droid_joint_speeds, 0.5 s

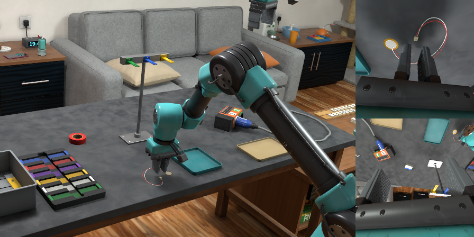R joints -23 14 81 -18 92 24, 532 -233 513, 0 0 -100, 0 100 0, 94. L joints -18 53 96 -31 36 14, 675 57 38, 7 -4 -100, 48 88 0, 16. Camera -107 1308 862, 46 -79 -40, -83 -54 11

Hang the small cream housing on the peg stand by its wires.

[0.00, 0.00, 0.00, 0.00, 0.00, 0.00, 0.00, 0.00, 0.02, 0.00, -0.01, -0.01, -0.02, 0.83]
